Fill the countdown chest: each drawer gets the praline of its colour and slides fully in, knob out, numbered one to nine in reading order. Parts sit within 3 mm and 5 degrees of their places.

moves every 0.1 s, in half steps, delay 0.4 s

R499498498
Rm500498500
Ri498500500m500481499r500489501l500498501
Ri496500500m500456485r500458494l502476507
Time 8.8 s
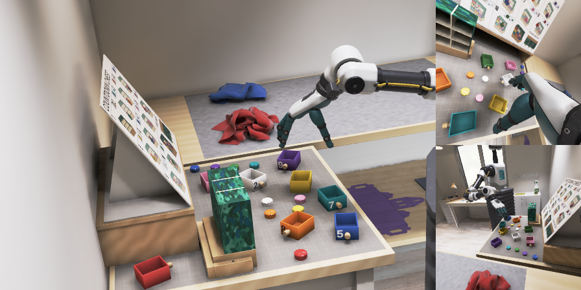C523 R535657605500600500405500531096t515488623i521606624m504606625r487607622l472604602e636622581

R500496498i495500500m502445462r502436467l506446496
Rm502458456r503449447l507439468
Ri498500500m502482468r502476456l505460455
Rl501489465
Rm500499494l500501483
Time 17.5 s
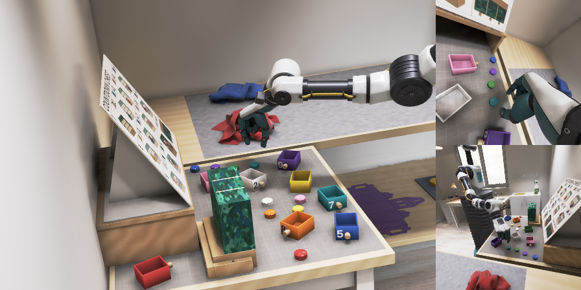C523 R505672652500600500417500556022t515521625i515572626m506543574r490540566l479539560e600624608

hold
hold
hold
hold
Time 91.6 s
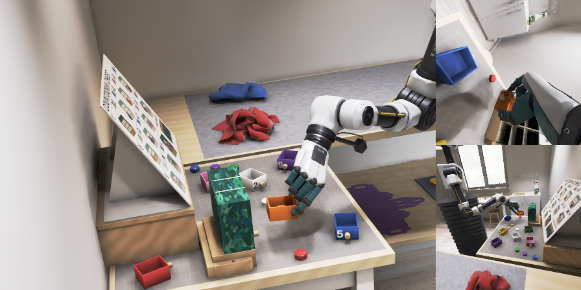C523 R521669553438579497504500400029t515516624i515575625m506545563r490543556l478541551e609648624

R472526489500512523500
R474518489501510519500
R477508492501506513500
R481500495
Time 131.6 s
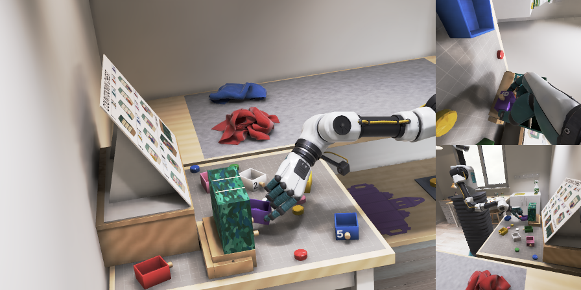C523 R506677564426567503497500400029t515516624i515575625m506545563r490543556l478542551e619644597

R486486507501486486500
hold
hold
hold
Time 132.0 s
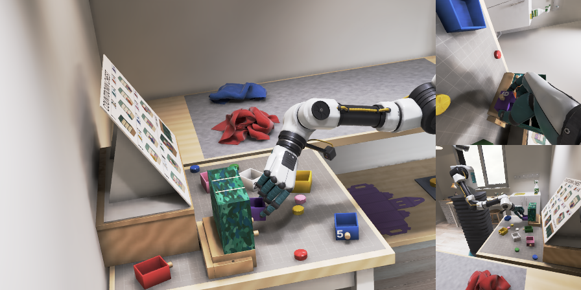C523 R503674565437577495508501400029t515516624i515575625m506545563r490543556l478542551e607638599

hold
R496494499
R492494498498498500500
R486494497
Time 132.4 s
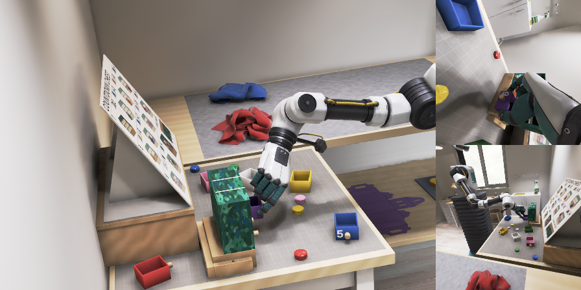C523 R502674565439579494511501401029t515516624i515575625m506545563r490543556l478542551e605636599

R484494496500498500500
R483494496
R484496496t501514498i501487497
R493496496t500505500i500496500
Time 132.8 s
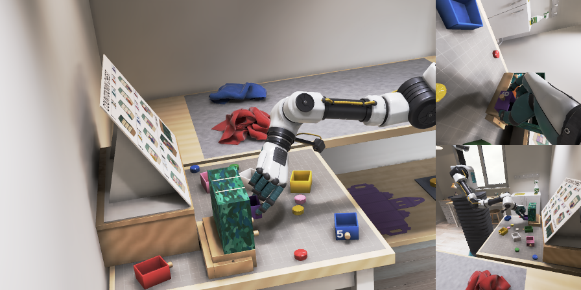C523 R500674565440580493512500401029t515516624i515575625m506545563r490543556l478542551e603635598

Rt500499500i500501500
R502496499t500497500i500503500
Rt500495500i500504500
Rt500494500i500507500m500499505r500498503l500498504
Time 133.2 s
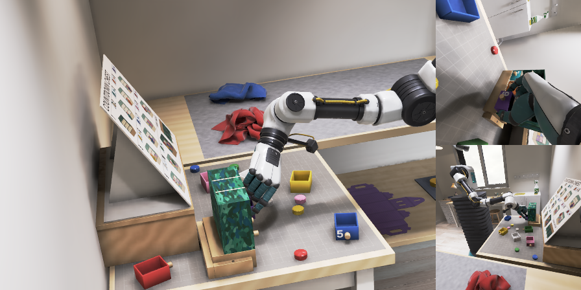C523 R497674565440580493512500401029t515516624i515575625m506545563r490543556l478542551e600632596

Rt500497500i500505500m500498507r500499503l500499503
Rm500498508r500498506l501498506
R506496500m500500506r500499503
R518496501m500501504l500500503
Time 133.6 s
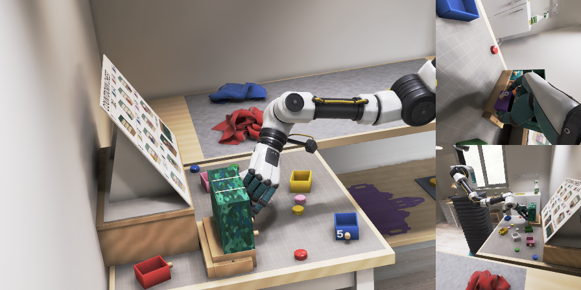C523 R497674565440580493512500401038t514510624i515582626m506544565r490542558l478541552e600632596

R534496504m500501503r500500502l500500502
R542496504l500499502
R542496504t500501500i500499500r500499504l501499502
R527498507500500498500t501506500i501494500m500500499r500499502
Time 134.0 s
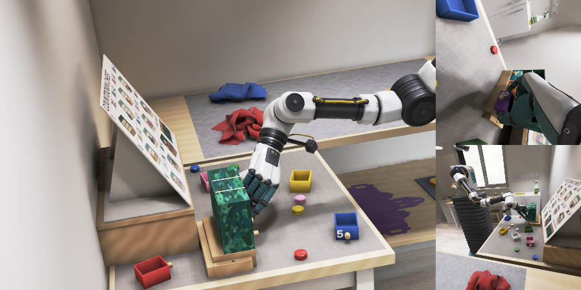C523 R498674565440580493512500401038t515510624i515583626m506543572r490541562l478540557e601633597

R510498509t500504500i500496500m500500501r500500502
R501498511t500504500i500496500m500501500
R500498515501498496500t500509499i500492499m500500498r500500498l500500498
R500498516t500501500i500498500m500500499r500500501l500500501
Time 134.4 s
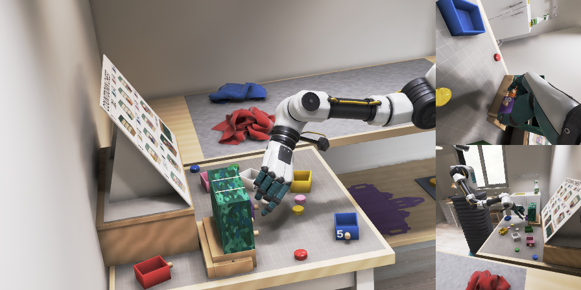C523 R506674566440580493512500401036t515511624i515582626m506543574r490540565l479539559e607637601

R500496516499500496500t500506499i500493499r500500499l500500499
R500498515t500501500i500499500m500500502r500500502l500500501
R500498515500500498500t500504500i500496500m500500501r499500500
R498498510500498498500t500501501i500500501m500500501r500500501
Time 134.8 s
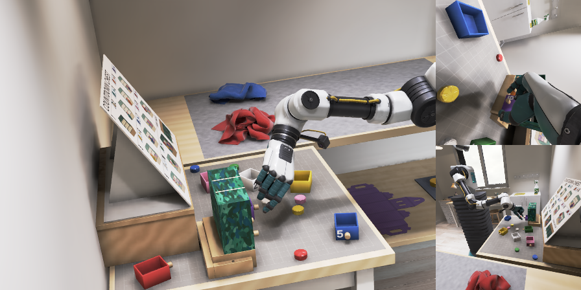C523 R505674569442581493513500401025t515519624i515574625m506544573r490540565l479539558e606636603

R497496505t500504500i500495500
R493496502t500499500i500499500
R492496500t500499500i500501500
R490496498t500499500
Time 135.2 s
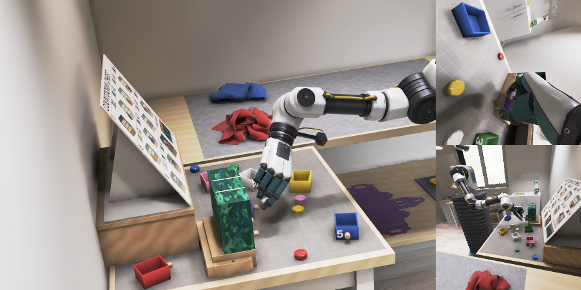C523 R505674572444582492513500401022t515521624i515572626m506543574r490540566l478539559e605635605

R490496498
R490496498
R490496499
R490496498
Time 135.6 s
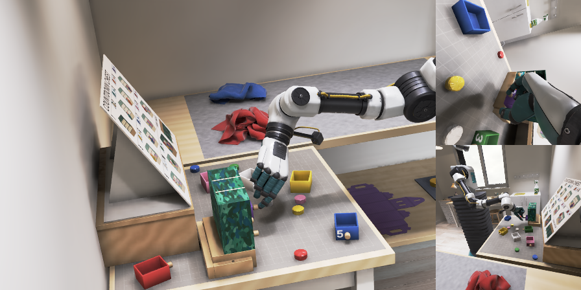C523 R503674572444582492513500401022t515521624i515572626m506543574r490540566l478539559e603633604

R492496498
R491496496
R491496496
R493496494
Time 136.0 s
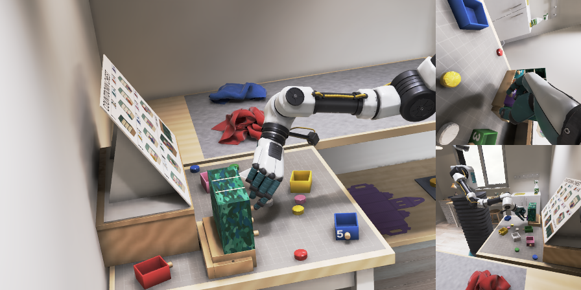C523 R500674572444582492513500401022t515521624i515572626m506543574r490540566l478539559e600632602

R497496495
R499494498
hold
Ri499501500
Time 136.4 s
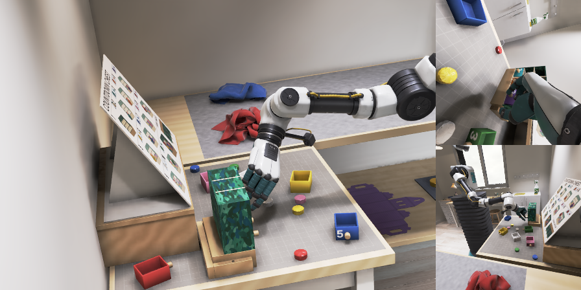C523 R498675572444582492513500401022t515521624i515572626m506543574r490540566l478539559e598630600

hold
hold
R509494498
R520492501
R535490507501500494500
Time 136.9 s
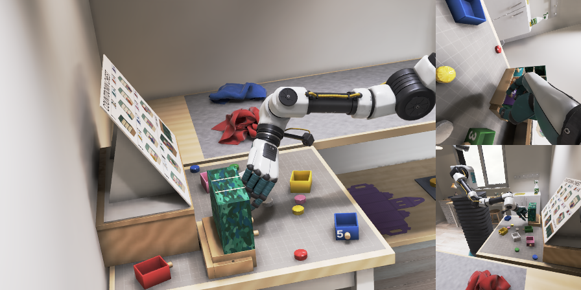C523 R498674572444582492514500401022t515521624i516572625m506543574r490540566l478539559e598630600

R548488516503502488500
R551486525503504480500
R552490532503504472500
R549492535504504466500
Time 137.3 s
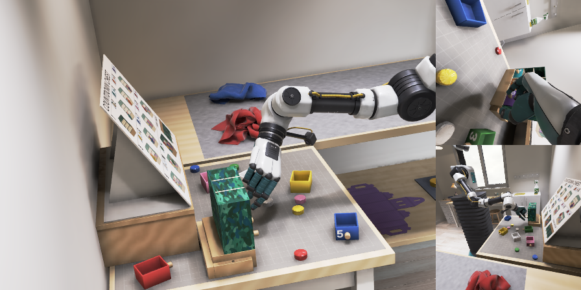C523 R502673572446584493513500401022t515521624i515573625m506543574r490540566l478539559e601632602

R548496539505504462500
R547496541504504460500
R548494539503504462500
R546494536503506464500
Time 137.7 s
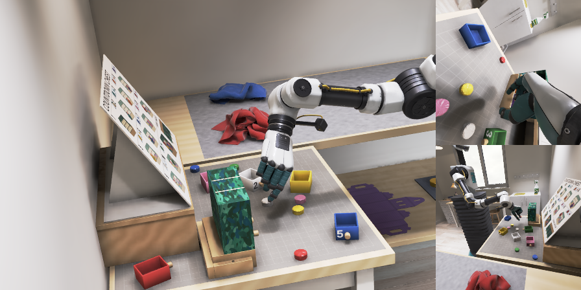C523 R513672579463593496510500401022t515521624i515573625m506543574r490540566l478539559e604632609

R543496534502506466500
R532496527502504474500
R523496516502502484500
R513496507500500492500
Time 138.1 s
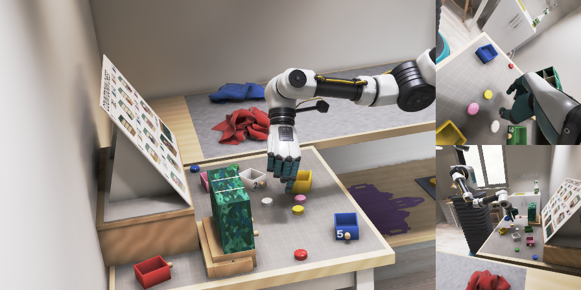C523 R522672587486599499507500400022t515521624i515573625m506543574r490540566l478539559e603629613

hold
hold
hold
B499499502
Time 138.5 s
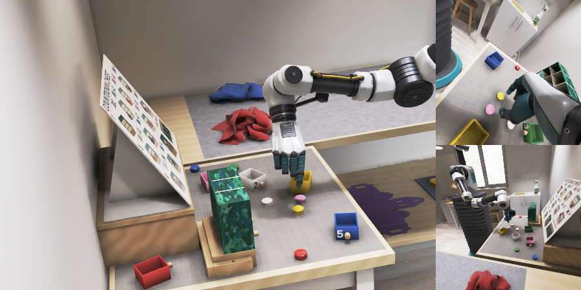C523 R527672591500600500506500400022t515521624i515573625m506543574r490540566l478539559e602628615

B496495507
B492489515
B487482524
B484477532
B481472538
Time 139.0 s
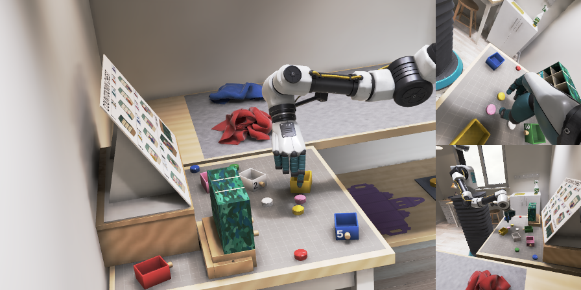C523 R527672591500600500506500400022t515521624i515573625m506543574r490540566l478539559e601627616

B478468543
B476465547
B475464549
B476464549
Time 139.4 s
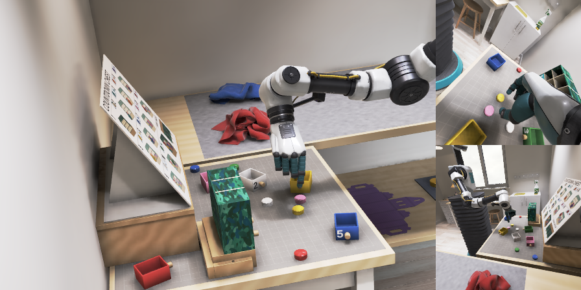C523 R527672590500600500514500401022t515521624i515573625m506543574r490540566l478539559e598627620

B476464548
B477467545
B479470542
B482473537
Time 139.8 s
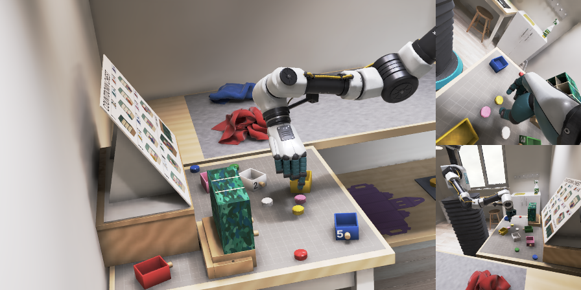C523 R526672587500600500527500404022t515521624i515573625m506543574r490540566l478539559e592627627

B485478530
B488484522
B493490514
hold
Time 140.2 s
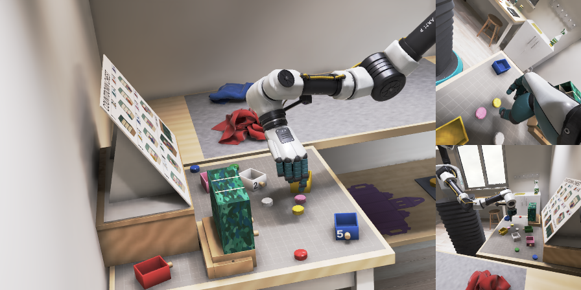C523 R526672584500600500539500408022t515521624i515573625m506543574r490540566l478539559e587627632

hold
hold
hold
hold
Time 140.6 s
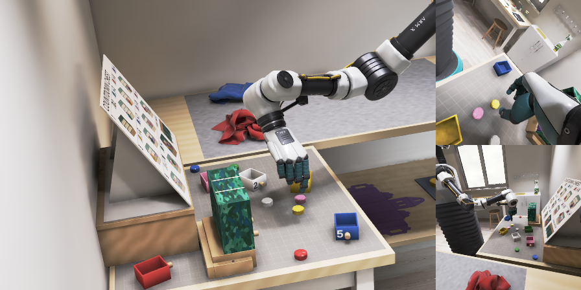C523 R525672582500600500544500410022t515521624i515573625m506543574r490540566l478539559e584628633

hold
hold
hold
hold
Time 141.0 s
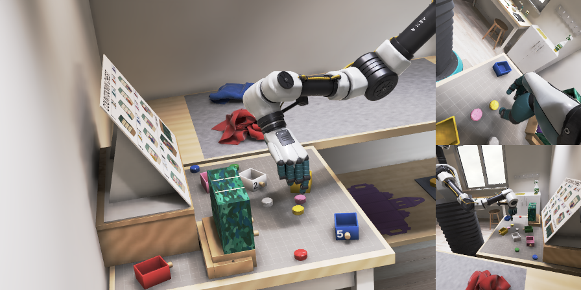C523 R525672582500600500544500410022t515521624i515573625m506543574r490540566l478539559e584627633

hold
hold
hold
R504510501
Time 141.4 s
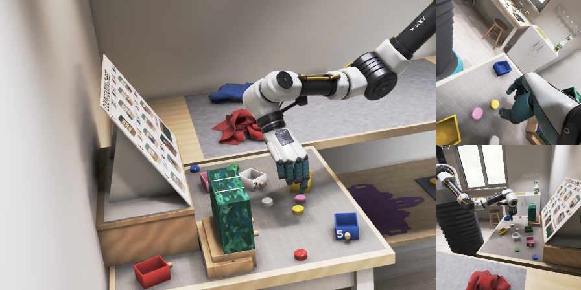C523 R525672582500600500544500410022t515521624i515573625m506543574r490540566l478539559e584627633

R506526501
R508544502
R506552501
R506550501
R504536501
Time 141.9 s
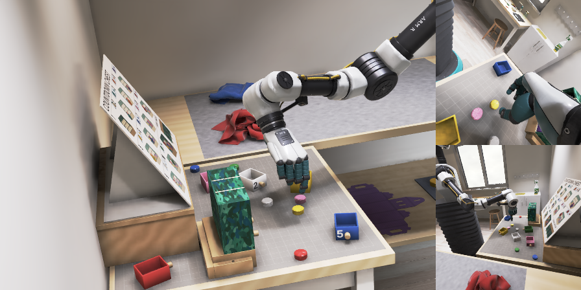C523 R525675582500600500544500410022t515521624i515573625m506543574r490540566l478539559e585628633

R502522499
R502512499
hold
hold
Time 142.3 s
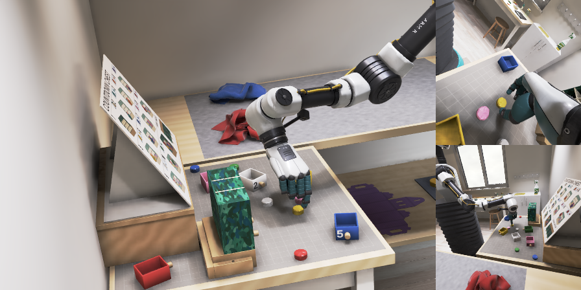C523 R526685583500600500544500410022t515521624i515573625m506543574r490540566l478539559e586630630

Rt500504500i500495500
hold
Rt500504500i500494500
Rt500504500i500494500
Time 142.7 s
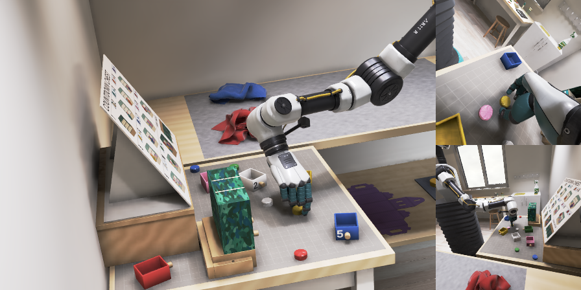C523 R526688582500600500544500410022t515521624i515573625m506543574r490540566l478539559e586630629

hold
Rt500501500i500499499
Rt500503499i501495498m500500499r500500499
Rm500500497r500500497l501501498
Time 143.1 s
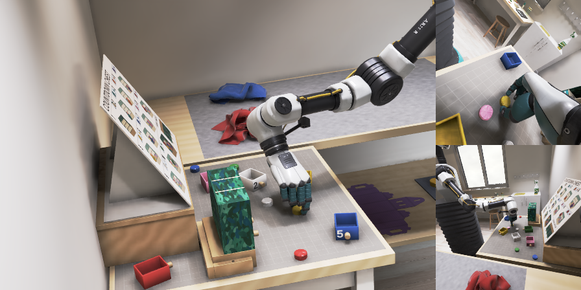C523 R526688582500600500544500410015t515525624i515567626m506543574r490540566l478539559e586630629

Rt500504499
Rm500500497r500500497l501500497
Ri500497500m500500497r500501498l500500498
Rr500501498l500500498
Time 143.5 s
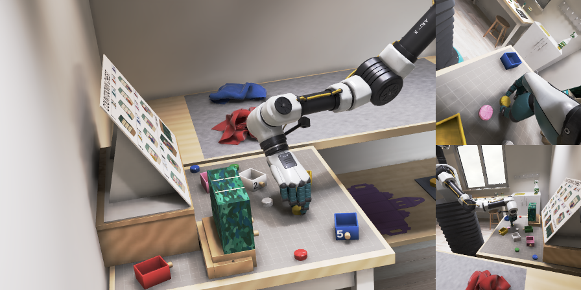C523 R526687582500600500544500410014t515526624i515565625m506544574r490540566l478539559e586630629

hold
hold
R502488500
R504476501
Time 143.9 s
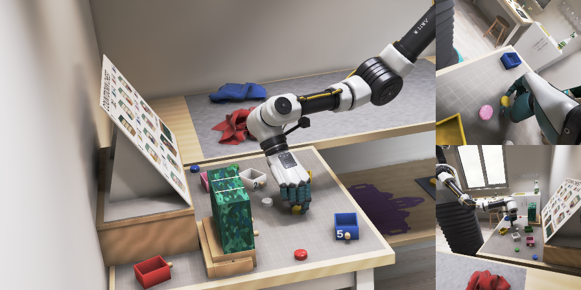C523 R526687582500600500544500410014t515526624i515565625m506544569r490541562l479540556e586630629

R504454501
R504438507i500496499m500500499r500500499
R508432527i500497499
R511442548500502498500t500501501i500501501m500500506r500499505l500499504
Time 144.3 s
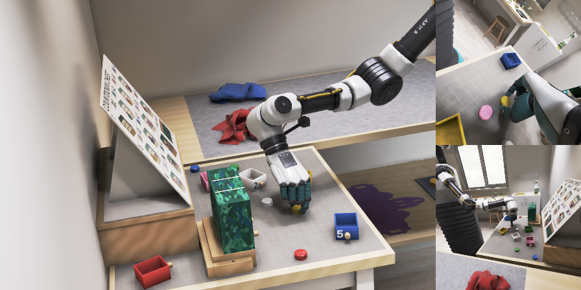C523 R526685583500600500544500410010t515528624i516563625m506544569r490541561l479540555e586630630

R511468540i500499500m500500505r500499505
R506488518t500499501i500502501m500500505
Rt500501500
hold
